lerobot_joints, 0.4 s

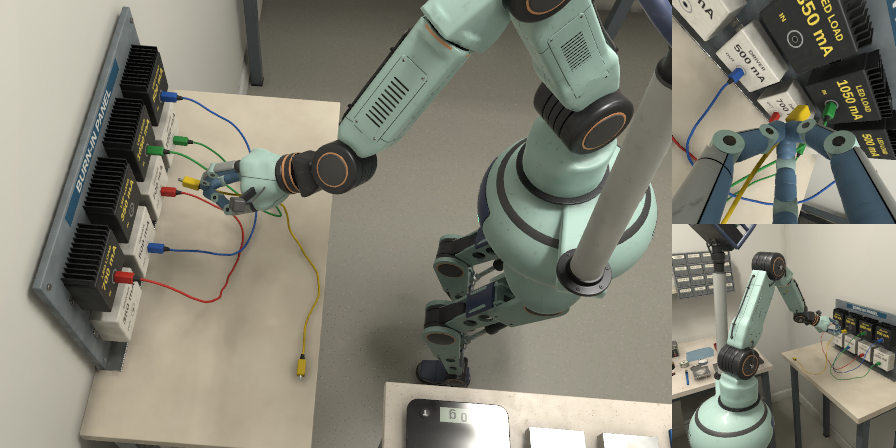R joints -38 20 118 64 -36 18, 536 266 220, 85 3 -53, 30 -85 43, 0, tips 0 -5 146, 5 4 146, -6 6 148. Torso joints 291. Base. Camera 235 813 1147, 9 -50 -86, -97 -23 4
{"j1.pos": -37.7, "j2.pos": 20.0, "j3.pos": 118.1, "j4.pos": 64.0, "j5.pos": -36.1, "j6.pos": 17.7, "grip.pos": 0, "thumb_x.pos": 0.0, "thumb_y.pos": -5.0, "thumb_z.pos": 146.1, "index_x.pos": 4.6, "index_y.pos": 4.0, "index_z.pos": 145.6, "middle_x.pos": -5.6, "middle_y.pos": 5.6, "middle_z.pos": 147.6, "t1.pos": 290.7, "forward.pos": 0.0, "left.pos": 0.0, "turn_left.pos": 0.0}

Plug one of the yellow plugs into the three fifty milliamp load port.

{"j1.pos": -36.7, "j2.pos": 24.8, "j3.pos": 110.7, "j4.pos": 56.0, "j5.pos": -30.4, "j6.pos": 18.9, "grip.pos": 22, "thumb_x.pos": 0.0, "thumb_y.pos": 18.1, "thumb_z.pos": 130.0, "index_x.pos": -22.4, "index_y.pos": -13.0, "index_z.pos": 121.6, "middle_x.pos": 24.5, "middle_y.pos": -13.6, "middle_z.pos": 119.6, "t1.pos": 290.8, "forward.pos": 0.2, "left.pos": 0.1, "turn_left.pos": 0.0}
